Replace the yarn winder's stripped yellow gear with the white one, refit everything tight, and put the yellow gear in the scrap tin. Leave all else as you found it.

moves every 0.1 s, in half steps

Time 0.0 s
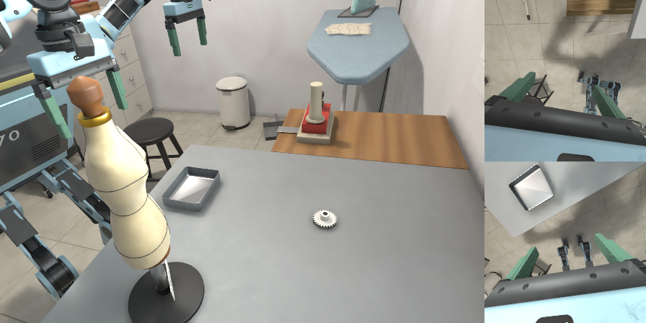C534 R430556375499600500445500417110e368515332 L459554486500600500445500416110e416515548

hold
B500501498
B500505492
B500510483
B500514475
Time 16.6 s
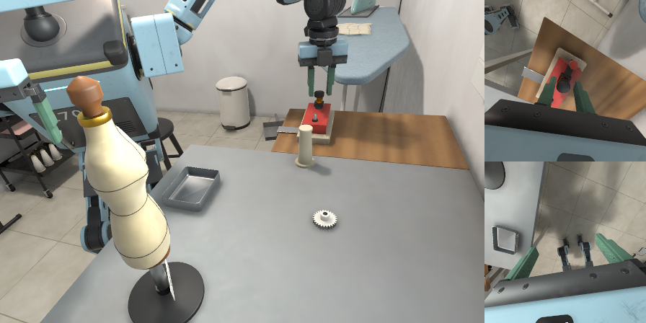C534 R404556356500600501402500478110e330515368 L546579439500600500599500490035e497491489

L499500497500590500500e537566566
L501500498500608500500
L501500498500612500500
L499500497500612500500
L499500497500612500500
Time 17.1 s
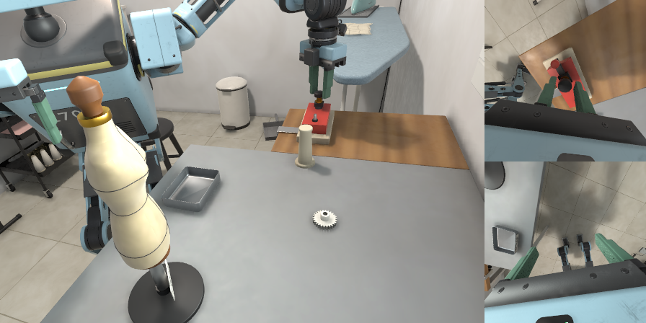C534 R404556356500600501402500478110e330515368 L546579439500600500545500411035e505505501

L498502499500614500500
L500502500499614502500
L500500500500612500500
L500500500500612500500
L498500499500612500500
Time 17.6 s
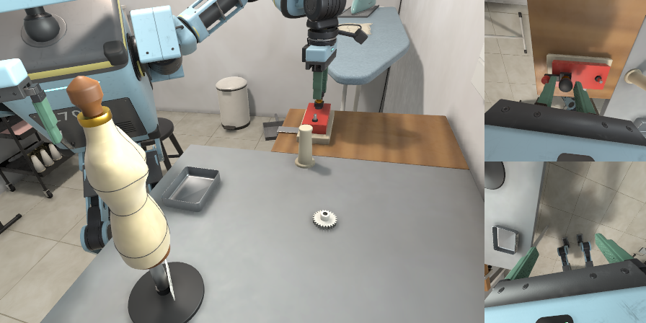C534 R404556356500600501402500478110e330515368 L545579439500600500445500417035e508515506

L501500498500612500500
L501500498500614500500
L500500500500614500500
L498500499500612500500
L498500499500612500500
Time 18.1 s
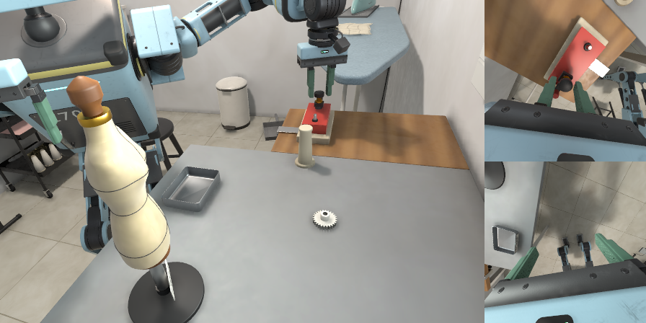C534 R404556356500600501402500478110e330515368 L545579439500600500400500506035e511522508

L500500500500614500500
L501500498500614500500
L500500500500610500500
L500500500500608500500
L500500500500610500500
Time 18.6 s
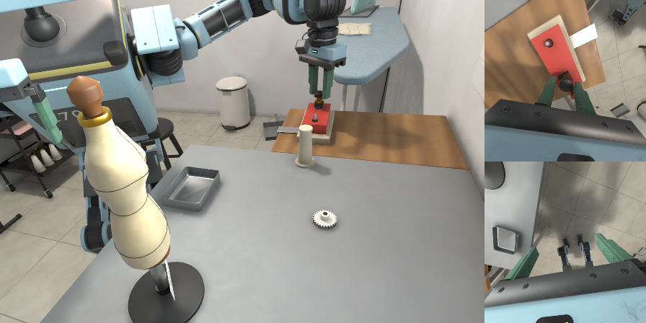C534 R404556356500600501402500478110e330515368 L545579439500600500454500589035e512527508

L500500500500612500500
L501500498500612500500
L501500498500612500500
L500500500500614500500
L500500500500608500500
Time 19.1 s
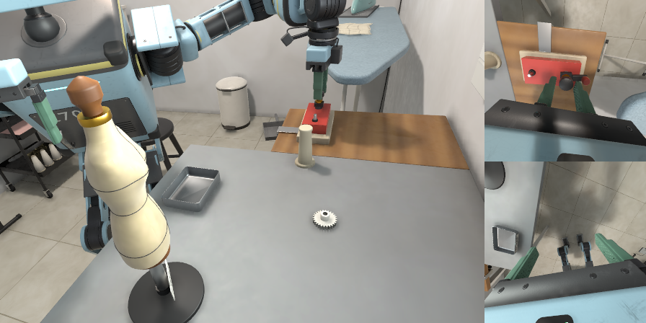C534 R404556356500600501402500478110e330515368 L546579439500600500553500585035e513530508

L500500500500570500500
L500500500500528500500
hold
L500500500500500500486
hold
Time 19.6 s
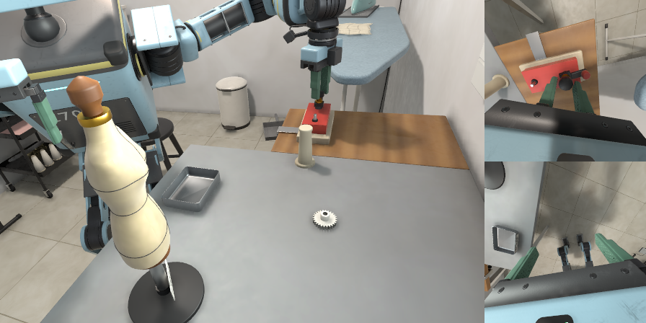C534 R404556356500600501402500478110e330515368 L546579439500600500570500571026e514531509

hold
hold
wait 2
L500500500500454500500
L500500500500406500500
L498500499500388500500
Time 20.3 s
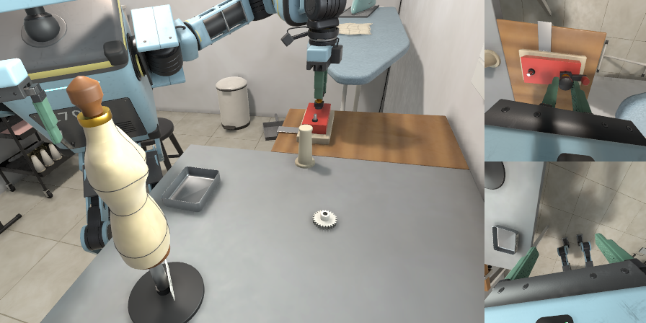C534 R404556356500600501402500478110e330515368 L546579439500600500533500594025e513529508

L498500499500388500500e498492499
L498500499500388500500
L498500499500388500500
L497500496500388500500
L497500496500388500500
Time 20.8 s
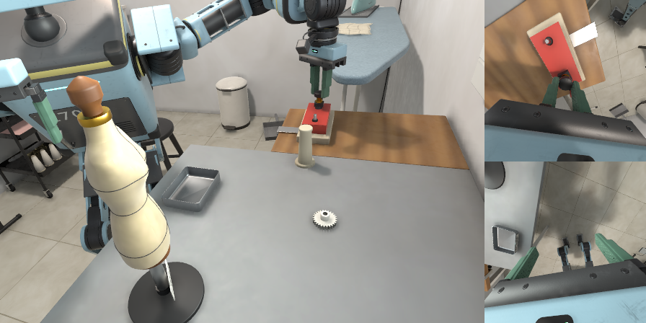C534 R404556356500600501402500478110e330515368 L546579440500600500435500576025e512526508

L498500495500388500500
L500500496500388500500
L500500496500388500500
L501500494498388499500
L503500495498388499500
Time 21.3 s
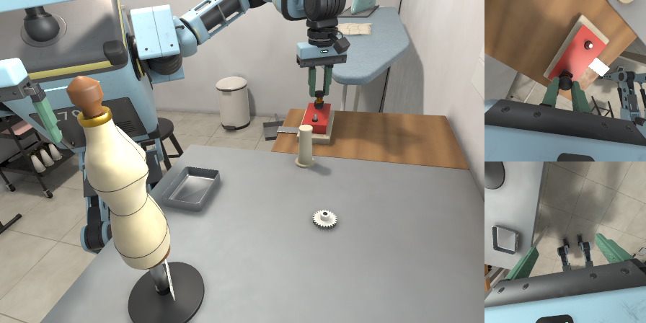C534 R404556356500600501402500478110e330515368 L545579440500600501401500483025e510520507

L503500495498388499500
L504500495499388497500
L504500495501388498500
L506500496501388498500
L507500499499388497500
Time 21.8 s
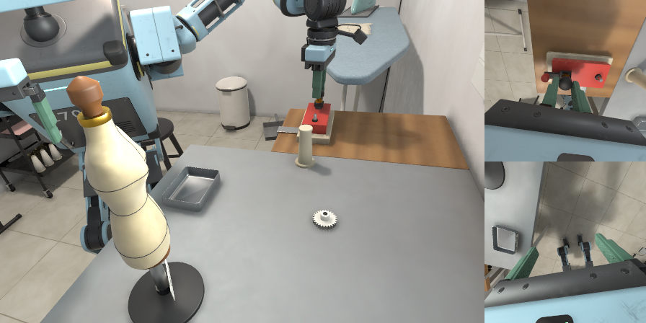C534 R404556356500600501402500478110e330515368 L545579439498600500455500411025e508512505

L507500499500386496500
L508500502502386496500
L508500502501388498500
L507500503503388499500
L508500506504386497500
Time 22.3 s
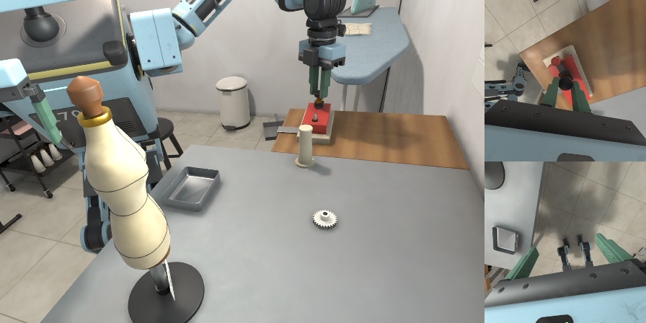C534 R404556356500600501402500478110e330515368 L545579438499600499562500422025e504503500

L508500506504386497500
L507500508504386497500e477454460
L506500510504394500510e476456457
L506500510504434500509e485472471
L503498504503476499500e494490488
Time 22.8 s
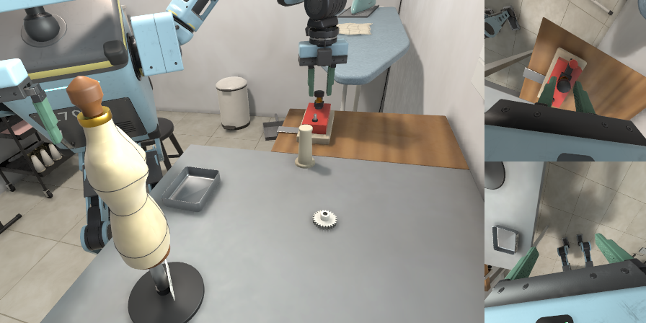C534 R404556356500600501402500478110e330515368 L546579439500600499600500492034e499494492

hold
L500500500501508498500
L500500500500548500500e518532533
L498502499500590500500
L501502498499610502500
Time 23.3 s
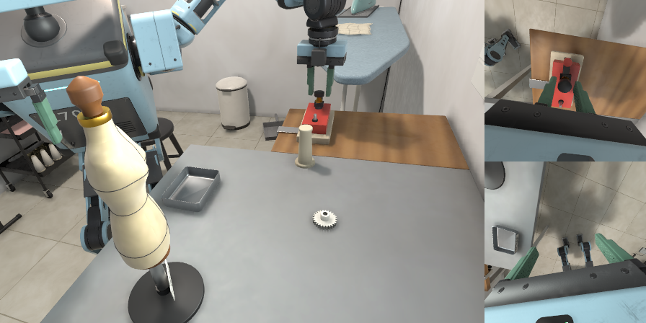C534 R404556356500600501402500478110e330515368 L545579439500600500587500451034e501499497

L501500498500612500500
L499500497500612500500
L499500497500612500500
L501500498499614502500
L501500498499614502500
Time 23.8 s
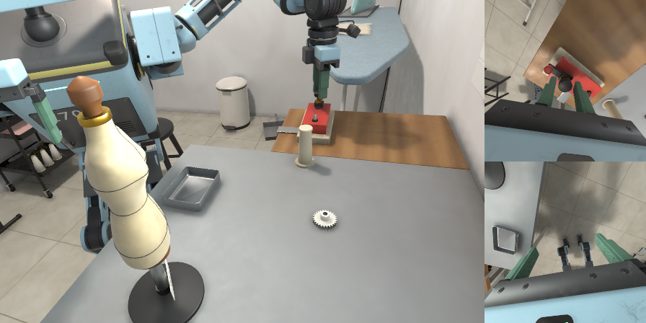C534 R404556356500600501402500478110e330515368 L546579439500600500501500400034e507510504

L500500500500612500500
L500500500500612500500
L498502499500612500500
L498502499500612500500
L501500498500614500500
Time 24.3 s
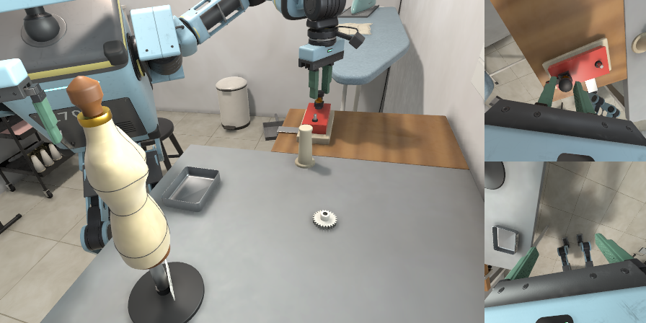C534 R404556356500600501402500478110e330515368 L545579439500600500414500449034e510518507

L501498498500614500500
L500500500499612502500
L500500500500612500500
L500500500500610500500
L498500499500608500500
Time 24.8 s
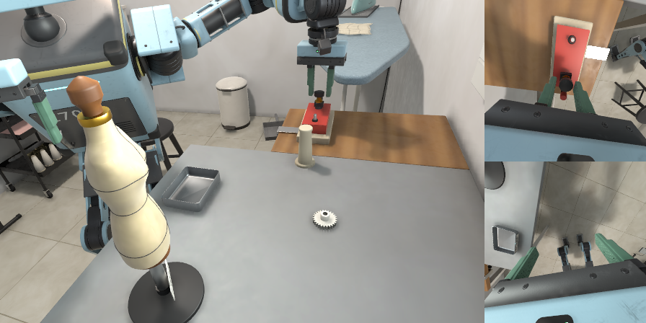C534 R404556356500600501402500478110e330515368 L546579439500600500412500548034e512524508

L500500500500610500500
L501500498500612500500
L500500500500612500500
L500500500500612500500
L500500500500614500500
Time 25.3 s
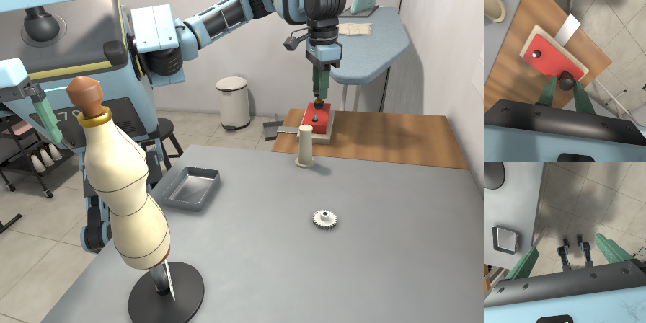C534 R404556356500600501402500478110e330515368 L546579439500600500497500600034e513528508

L500500500500614500500
L501500498500614500500
L501500498500608500500
L500500500500570500500
L499500502500526500500
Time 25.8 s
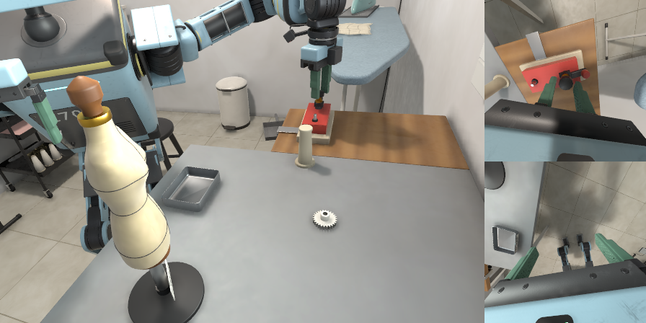C534 R404556356500600501402500478110e330515368 L546579439500600500572500569034e514531508

hold
L500500500500500500487
hold
hold
hold
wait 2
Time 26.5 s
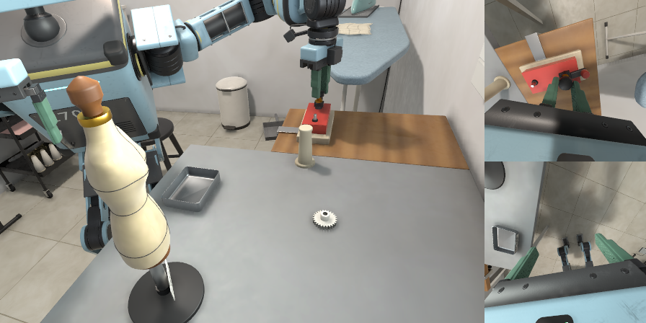C534 R404556356500600501402500478110e330515368 L546579439500600500572500569025e514531509

L500500500500454500500
L500500500500406500500
L500500500500388500500e498492499
L498500499500388500500
L498500499500388500500
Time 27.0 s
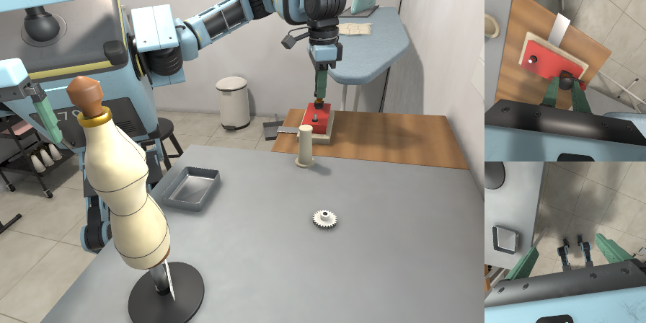C534 R404556356500600501402500478110e330514368 L546579439500600500495500600025e513529509

L499500497500388500500
L499500497500388500500
L499500497500386500500
L499500497500386500500
L500500496500388500500
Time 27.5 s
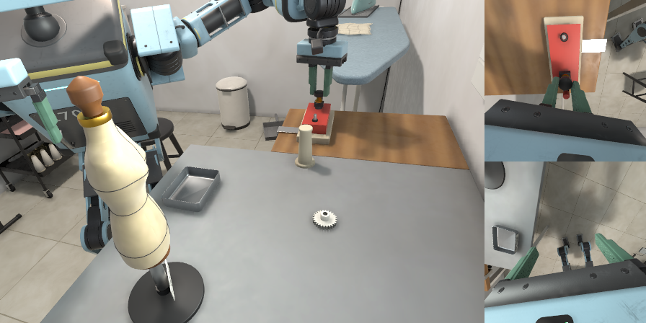C534 R404556356500600501402500478110e330515368 L545579440500600500411500546025e511523508

L500500496500388500500
L500500496500386500500
L503500495500386500500
L503500495500388500500
L504500495499388497500
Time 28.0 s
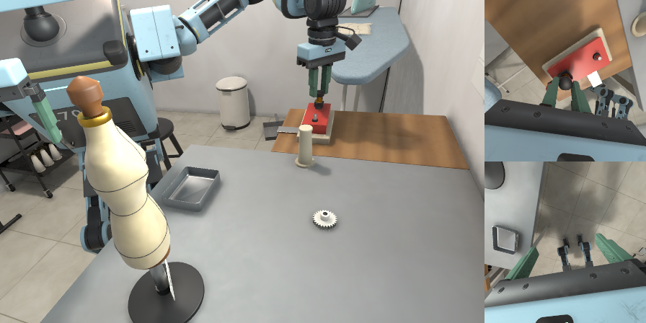C534 R404556356500600501402500478110e330515368 L545578439499600501415500447025e509517506

L504500495499386497500
L505500498499386497500
L507500499499386497500
L507500499502386496500
L506500501502386496500
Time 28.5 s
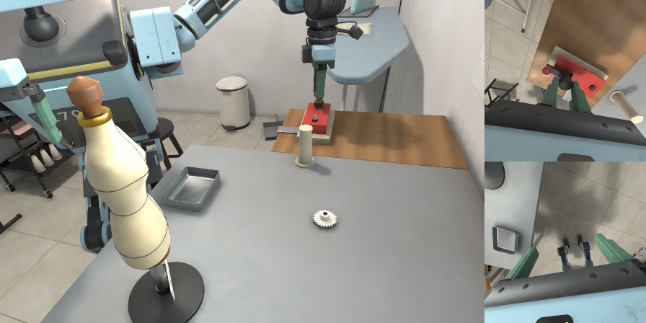C534 R404556356500600501402500478110e330515368 L545578439499600500504500400025e506509503

L508500502502388496500
L507500503501388498500
L506500505503386499500
L508500506503386499500
L507500508504386497500
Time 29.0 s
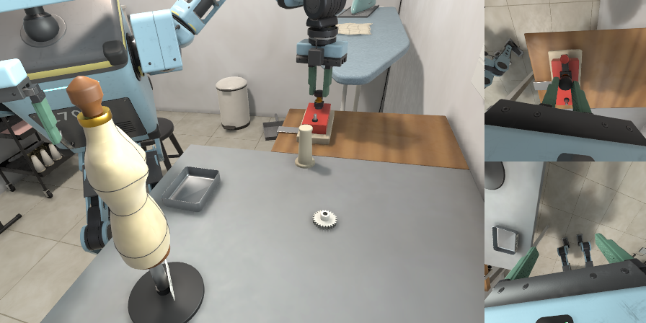C534 R404556356500600501402500478110e330515368 L545578438499600498588500453025e502499497

L506500510505394498510
L506500510504432500509
L503498504
L500500500501496498500
L498500499501508498500
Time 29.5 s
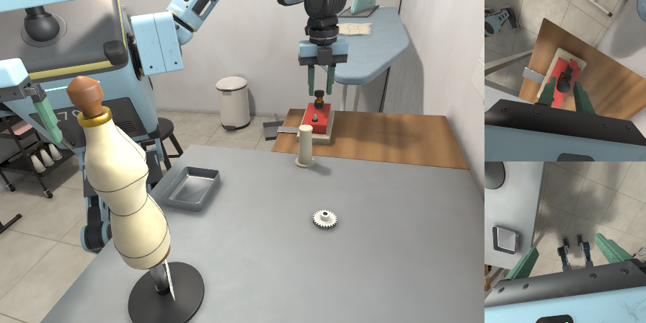C534 R404556356500600501402500478110e330515368 L546578439500600500600500492034e499494493

L498500499500548500500e515528529
L499500497500590500500
L501502498500608500500
L501502498500612500500
L501500498499612502500
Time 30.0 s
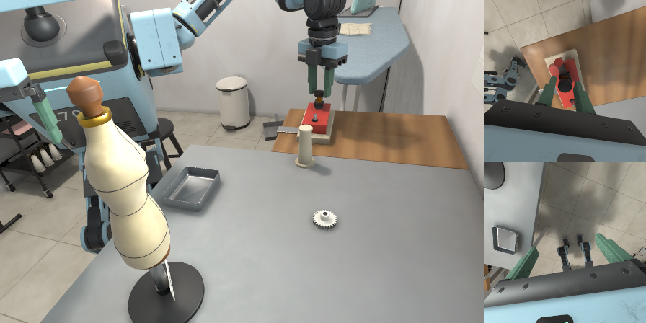C534 R404556356500600501402500478110e330515368 L546578439500600500559500419034e504504500

L501500498499612502500
L498500499500612500500
L498500499500614500500
L500500500500614500500
L501502498500612500500
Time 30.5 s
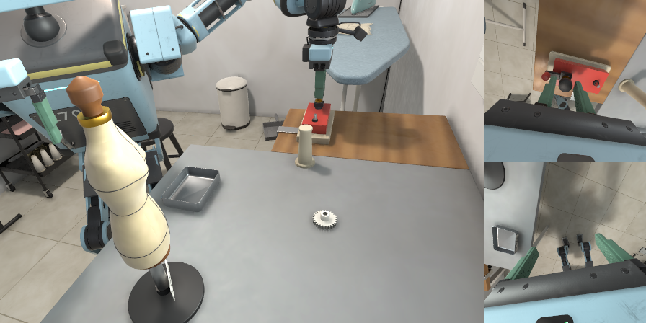C534 R404556356500600501402500478110e330515368 L546578439500600500460500408034e508514506

L501502498500612500500
L500500500499612502500
L500500500499614502500
L500500500500614500500
L498500499500612500500
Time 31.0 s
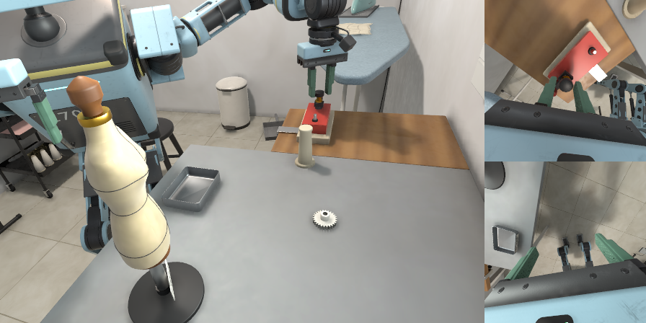C534 R404556356500600501402500478110e330515368 L546579439500600500401500489034e511521508

L498500499500612500500
L501500498500610500500
L501500498500608500500
L500500500500610500500
L500500500500612500500
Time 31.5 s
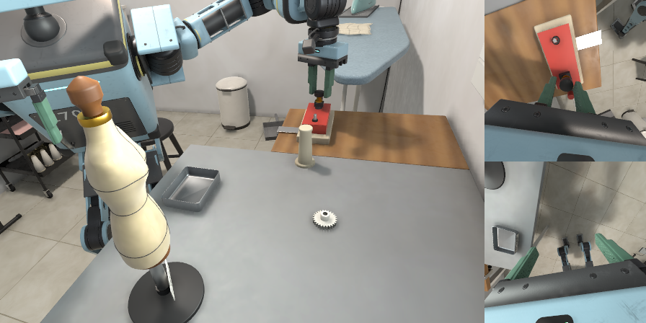C534 R404556356500600501402500478110e330515368 L546579439500600500439500579034e512526508

L500500500500614500500
L500500500500612500500
L500500500500612500500
L500502500500614500500
L499500497500614500500
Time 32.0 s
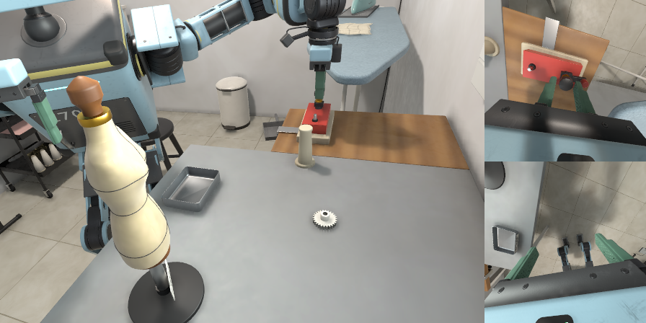C534 R404556356500600501402500478110e330515368 L546579439500600500538500592034e513530508

L500500500500608500500
L500500500499570502500
L500500500499528502500
hold
L500500500500500500487
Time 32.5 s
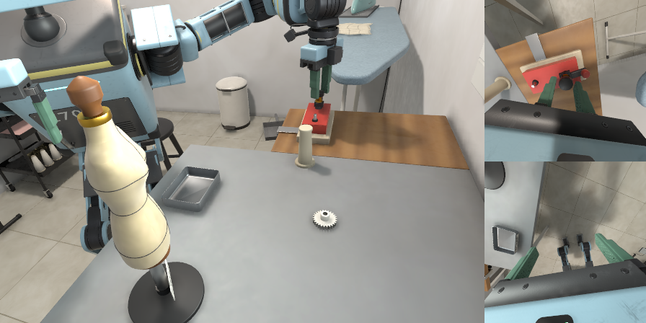C534 R404556356500600501402500478110e330515368 L546579439500600500573500568032e514531508

hold
hold
hold
L500500500500500500496
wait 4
L500500500500452500500
L500500500501406498500e498494499
L498500499501388498500
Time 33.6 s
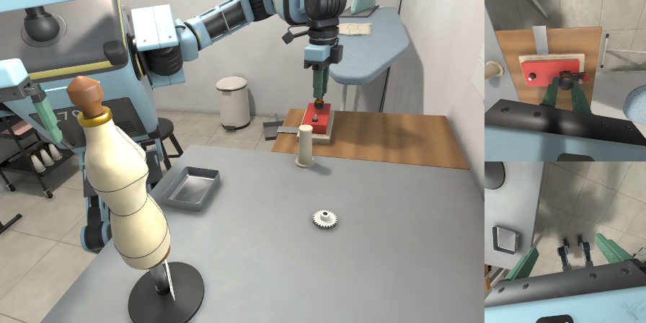C534 R404556356500600501402500478110e330515368 L546579439500600500546500589025e513530509

L498500499500388500500
L498500499500388500500
L498500499500388500500
L497500496500386500500
L497500496500386500500
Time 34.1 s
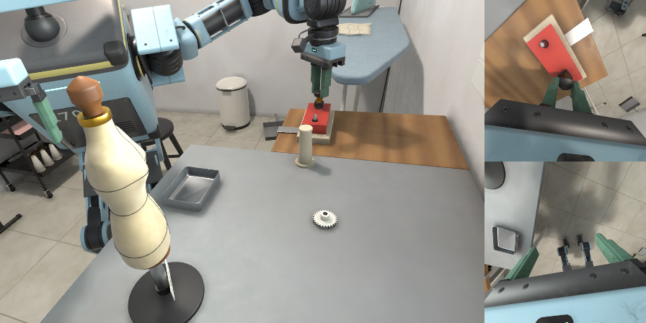C534 R404556356500600501402500478110e330515368 L546579440500600500446500584025e512526508

L498500495500388500500
L500500496500388500500
L500500496500388500500e497486496
L501500494498386499500
L503500495498386499500
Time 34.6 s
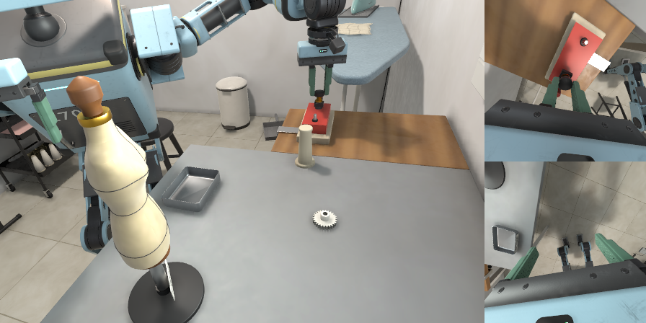C534 R404556356500600500402500478110e330514368 L545578440500600501400500496025e510520507

L503500495498388499500
L504500495499388497500
L504500495499386497500
L506502496499386497500
L508502497501386498500
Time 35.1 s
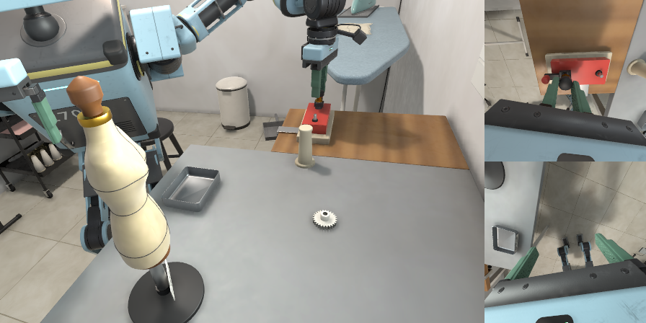C534 R404556356500600501402500478110e330514368 L545578439499600500453499412025e508513505

L507500499501386498500
L508500502502386496500
L508500502502386496500e480456477
L509500504502386496500e478454472
L508500506504386497500e479456470
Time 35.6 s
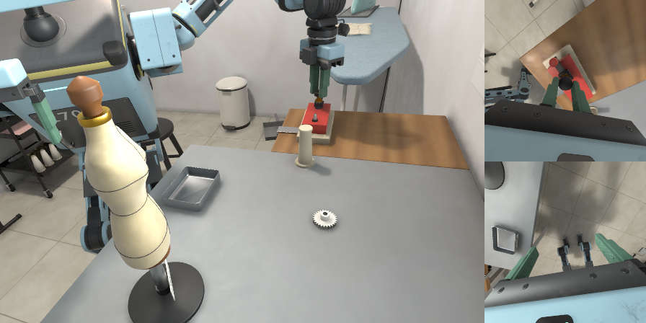C534 R404556356500600501402500478110e330515368 L545578438499600499553499416025e504503500

L508500506504386497500e480456468
L507500508504386497500e478456463
L506500510504394500510e479460461
L506500510504434500509
L505500504501476498500
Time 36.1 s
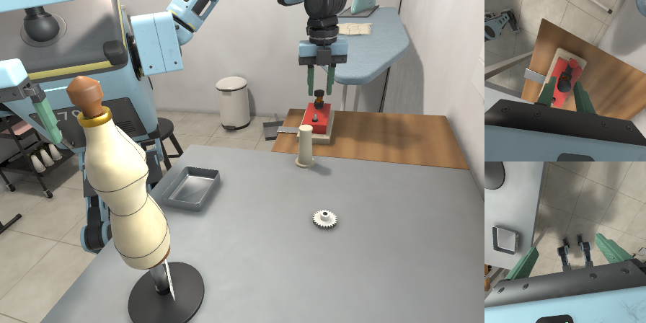C534 R404556356500600501402500478110e330514368 L546578439499600500600501490035e499494492

L500500500501496498500
L498500499501508498500
L498500499500548500500e518534533
L500500500499590502500
L503500499500610500500
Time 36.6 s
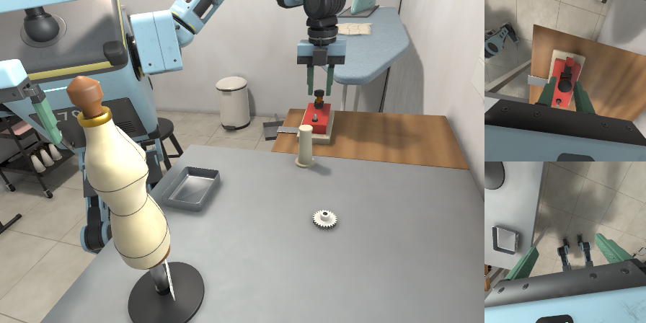C534 R404556356500600501402500478110e330515368 L545578439500600499591500460034e501499498

L501500498500612500500
L497500496500612500500
L499502497500612500500
L500502500500612500500
L500500500499612502500
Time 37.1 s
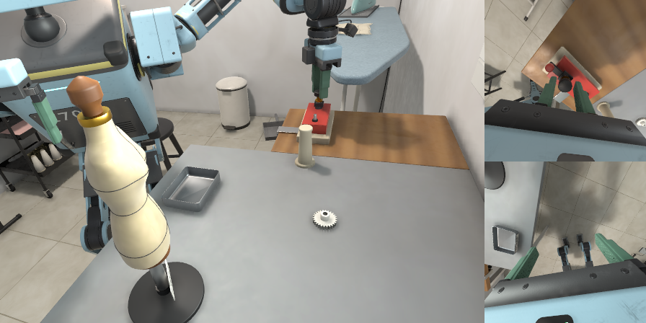C534 R404556356500600501402500478110e330515368 L546578439500600500511500401034e506510504

L498500499499612502500
L501500498500614500500
L501500498500612500500
L500500500500612500500
L500500500500612500500
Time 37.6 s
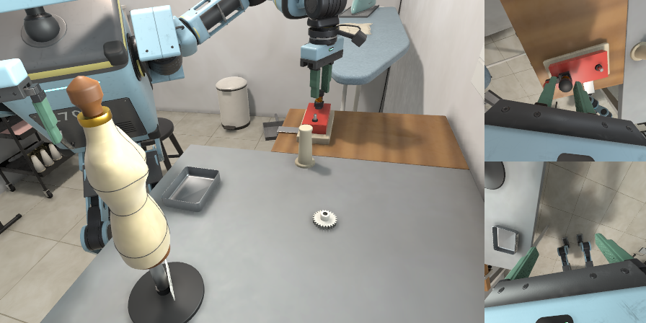C534 R404556356500600501402500478110e330515368 L546578439500600500420500440034e510519507

L498500499500614500500
L499500497500614500500
L500500500500612500500
L500500500500610500500
L500500500500608500500
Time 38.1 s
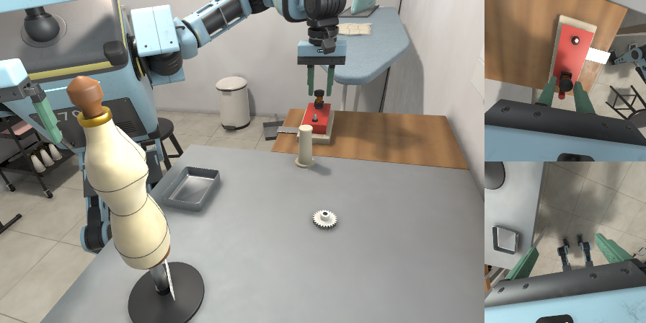C534 R404556356500600501402500478110e330515368 L545578439500600500408500539034e512525508

L501500498500608500500
L500500500500612500500
L500500500500614500500
L500500500500612500500
L500500500500612500500
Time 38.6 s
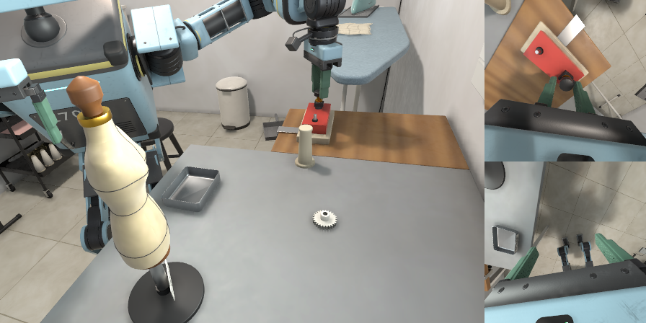C534 R404556356500600501402500478110e330515368 L546578439500600500486500599034e513528508

L500500500500612500500
L501500498500612500500
L501500498500608500500
L500500500500572500500
hold
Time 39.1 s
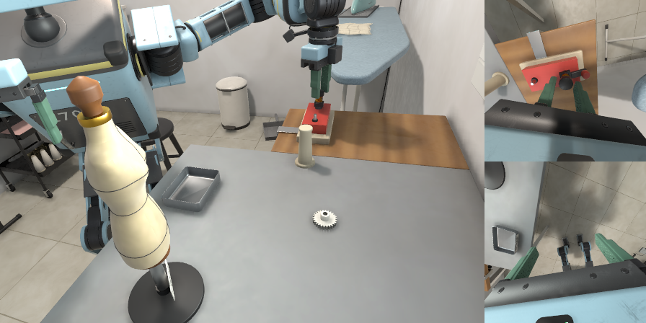C534 R404556356500600501402500478110e330515368 L546578439501600500571500570034e514531509

hold
L500500500500500500487
hold
hold
hold
hold
L500500500500500500496
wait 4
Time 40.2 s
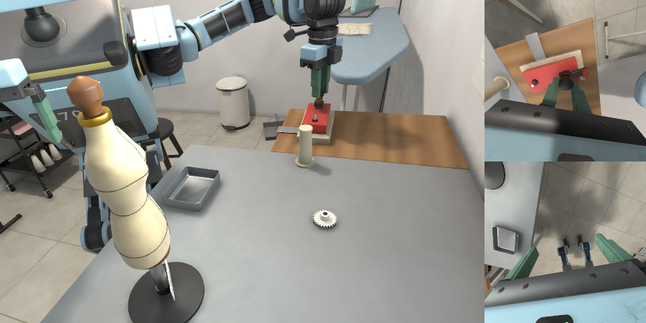C534 R404556356500600501402500478110e330515368 L546578439501600500572500569025e514531509

L500500500500454500500
L500500500500408500500
L498500499500390500500e499492497
L498500499500388500500
L498500499500388500500
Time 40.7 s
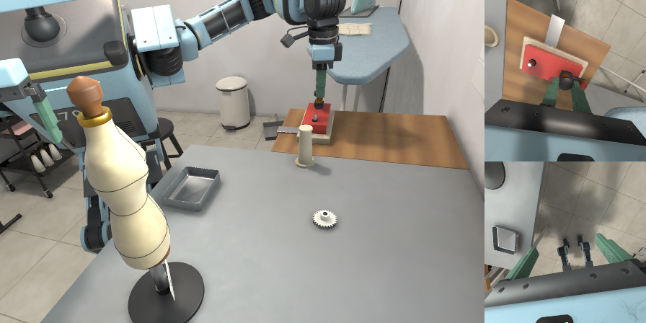C534 R404556356500600501402500478110e330515368 L546578439500600500506500600025e513529509

L499500497500390500500
L499500497500390500500
L499500497500388500500
L499500497500388500500
L500500496500390500500
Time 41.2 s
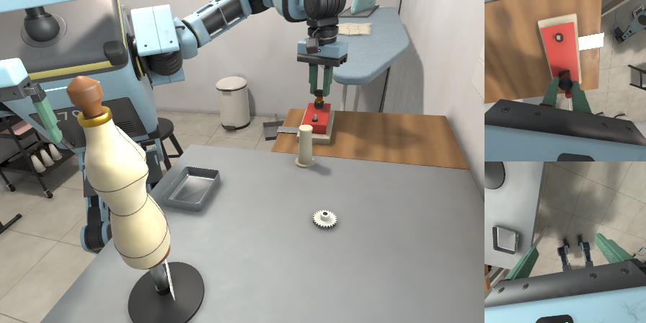C534 R404556356500600501402500478110e330515368 L546578440500600500418500557025e511524508

L500500496500390500500
L501500494498388499500
L503500495498388499500
L503500495498388499500
L504500495501390498500
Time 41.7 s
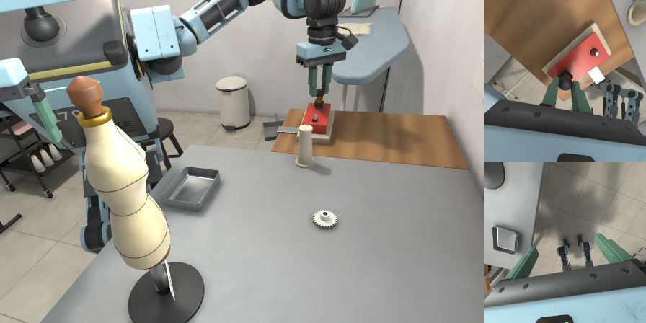C534 R404556356500600501402500478110e330515368 L545578440499600500409499458025e509517507

L504500495501390498500
L506500496499388497500
L505500498500388496500
L507500499502388496500
L507500499501388498500
